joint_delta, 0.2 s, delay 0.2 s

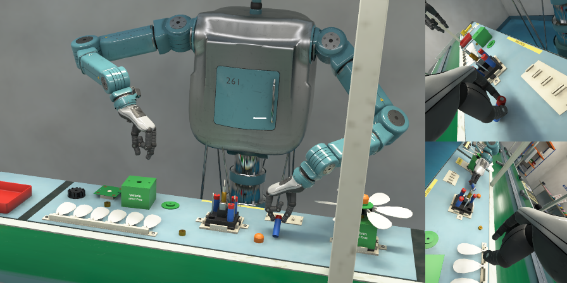R joints 56 71 -64 119 86 -51 -21, 406 -238 203, 0 0 -100, 47 88 0, 16, tips 15 25 124, 15 68 126, 6 44 74. L joints 32 44 -53 99 79 -60 -58, 374 160 47, 0 0 -100, 1 100 0, 6, tips 15 -32 124, 15 -63 125, 7 -44 72. Torso joints 349. Base. Camera 2046 339 810, -93 -21 -31, -24 97 5

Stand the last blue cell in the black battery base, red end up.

R500500500500500500500499t500499500i500500500m500500500 L543471507445522467479498t500499501i500501499m500500500
